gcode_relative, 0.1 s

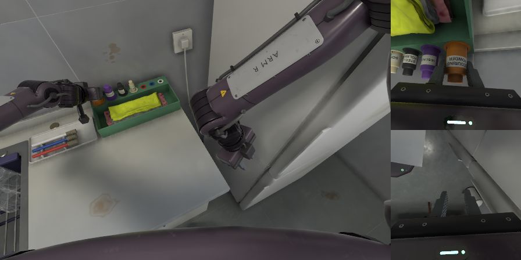R 363 -171 128, -8 -47 -88, 75 -61 26, 32. L 703 391 96, 70 7 -71, -10 100 1, 39. Base. Camera 128 -1 658, 56 -3 -83, -5 -100 0

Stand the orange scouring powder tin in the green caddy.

T2 G91 G1 X0.0 Y0.0 Z0.0 A0.0 B0.0 C0.0 S53.7
